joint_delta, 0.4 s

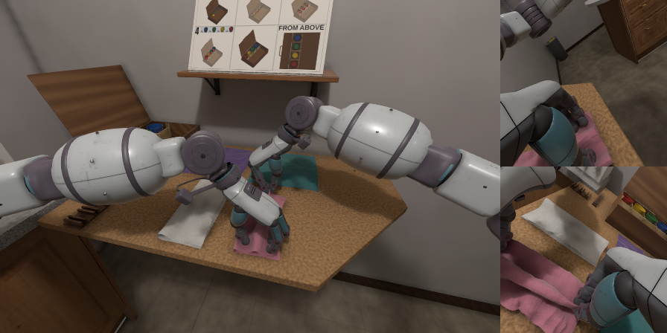R joints 114 27 -76 90 95 -74 -27, 755 47 942, 1 -14 -99, 6 99 -14, 0, tips 21 46 154, 31 61 155, 6 61 155. L joints 111 52 -78 123 101 -62 -28, 562 51 920, 2 -1 -100, 7 100 -1, 41, tips 22 -29 153, 30 -91 154, 6 -90 154. Torso joints 354. Base. Head 10 32. Camera 248 15 1327, 84 14 -52, 17 -99 0

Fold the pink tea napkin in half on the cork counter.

R530481483479508467508500t502517494i498489496m500495497 L500500499500498499500499t500499501i500501500m500499500 E499500
